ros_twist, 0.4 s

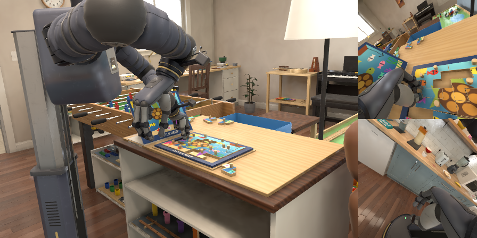R 266 -295 255, 0 0 -100, -81 -59 0, 19, tips 15 30 124, 24 64 125, 6 64 126, -10 41 66, -22 39 59. L 346 313 45, 11 0 -99, -33 -94 -4, 3, tips 14 -37 125, 24 -56 127, 6 -55 126, -10 -40 63, -22 -39 58. Base. Camera 328 -1005 473, 0 97 -25, 100 -1 -5

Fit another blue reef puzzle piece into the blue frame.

right_twist: {linear: {x: 0.000, y: 0.000, z: 0.000}, angular: {x: 0.00, y: 0.00, z: 0.00}}
right_gripper: {position: 0.019}
right_thumb: {thumb_x: 0.000, thumb_y: 0.000, thumb_z: 0.000}
right_index: {index_x: 0.000, index_y: 0.000, index_z: 0.000}
right_middle: {middle_x: 0.000, middle_y: 0.000, middle_z: 0.000}
right_ring: {ring_x: 0.000, ring_y: 0.000, ring_z: 0.000}
right_little: {little_x: 0.000, little_y: 0.000, little_z: 0.000}
left_twist: {linear: {x: -0.001, y: 0.000, z: 0.021}, angular: {x: 0.00, y: 0.00, z: 0.00}}
left_gripper: {position: 0.012}
left_thumb: {thumb_x: -0.003, thumb_y: 0.028, thumb_z: 0.005}
left_index: {index_x: 0.004, index_y: -0.026, index_z: 0.004}
left_middle: {middle_x: 0.000, middle_y: -0.017, middle_z: 0.001}
left_ring: {ring_x: 0.000, ring_y: 0.000, ring_z: 0.000}
left_little: {little_x: 0.000, little_y: 0.000, little_z: 0.000}
cmd_vel: {linear: {x: 0.000, y: 0.000}, angular: {z: 0.000}}
